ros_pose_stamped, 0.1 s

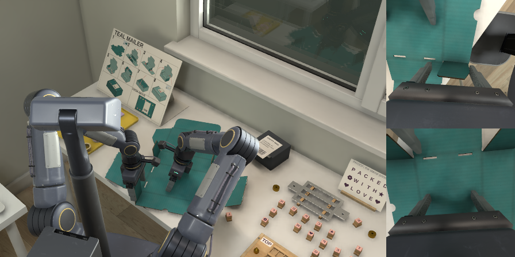R 488 -30 17, -1 31 -95, 100 3 0, 94. L 386 70 45, 0 -7 -100, -100 -2 0, 88. Base. Camera -648 -436 1343, 72 21 -66, 28 -96 0
right_pose: {position: {x: 0.4877, y: -0.0296, z: 0.0171}, orientation: {x: -0.689, y: -0.708, z: -0.109, w: 0.112}}
right_gripper: {position: 0.0945}
left_pose: {position: {x: 0.3860, y: 0.0699, z: 0.0451}, orientation: {x: 0.715, y: -0.698, z: 0.025, w: 0.022}}
left_gripper: {position: 0.0878}
base: {forward: 0.0000, left: 0.0000, turn_left: 0.000}

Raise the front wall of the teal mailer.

right_pose: {position: {x: 0.4872, y: -0.0299, z: 0.0078}, orientation: {x: -0.690, y: -0.707, z: -0.108, w: 0.112}}
right_gripper: {position: 0.0946}
left_pose: {position: {x: 0.4001, y: 0.0706, z: 0.0655}, orientation: {x: 0.715, y: -0.698, z: 0.026, w: 0.022}}
left_gripper: {position: 0.0874}
base: {forward: 0.0000, left: 0.0001, turn_left: 0.000}
